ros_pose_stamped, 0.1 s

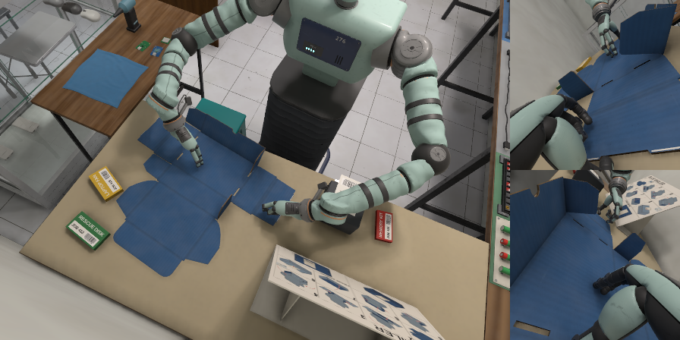R 528 -232 13, -3 3 -100, 42 91 2, 79, tips 13 -7 104, 18 84 106, 2 85 104. L 569 94 5, -2 -26 -97, -44 87 -22, 31, tips 12 -9 91, 13 -69 92, 5 -36 62. Base. Camera 929 127 905, -45 -15 -88, -47 88 9
right_pose: {position: {x: 0.5277, y: -0.2321, z: 0.0134}, orientation: {x: -0.216, y: -0.976, z: -0.013, w: 0.017}}
right_gripper: {position: 0.0788}
right_thumb: {thumb_x: 0.0134, thumb_y: -0.0066, thumb_z: 0.1042}
right_index: {index_x: 0.0180, index_y: 0.0842, index_z: 0.1059}
right_middle: {middle_x: 0.0023, middle_y: 0.0855, middle_z: 0.1042}
left_pose: {position: {x: 0.5691, y: 0.0936, z: 0.0053}, orientation: {x: 0.223, y: -0.966, z: 0.125, w: 0.038}}
left_gripper: {position: 0.0313}
left_thumb: {thumb_x: 0.0125, thumb_y: -0.0090, thumb_z: 0.0911}
left_index: {index_x: 0.0131, index_y: -0.0693, index_z: 0.0918}
left_middle: {middle_x: 0.0054, middle_y: -0.0364, middle_z: 0.0624}
base: {forward: 0.0000, left: 0.0000, turn_left: 0.000}

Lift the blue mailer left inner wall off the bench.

right_pose: {position: {x: 0.5274, y: -0.2324, z: 0.0052}, orientation: {x: -0.214, y: -0.977, z: -0.004, w: 0.025}}
right_gripper: {position: 0.0782}
right_thumb: {thumb_x: 0.0132, thumb_y: -0.0044, thumb_z: 0.1051}
right_index: {index_x: 0.0181, index_y: 0.0845, index_z: 0.1060}
right_middle: {middle_x: 0.0031, middle_y: 0.0863, middle_z: 0.1050}
left_pose: {position: {x: 0.5698, y: 0.0862, z: 0.0018}, orientation: {x: 0.219, y: -0.966, z: 0.128, w: 0.041}}
left_gripper: {position: 0.0317}
left_thumb: {thumb_x: 0.0128, thumb_y: -0.0089, thumb_z: 0.0912}
left_index: {index_x: 0.0132, index_y: -0.0690, index_z: 0.0916}
left_middle: {middle_x: 0.0054, middle_y: -0.0364, middle_z: 0.0618}
base: {forward: 0.0001, left: 0.0000, turn_left: 0.000}
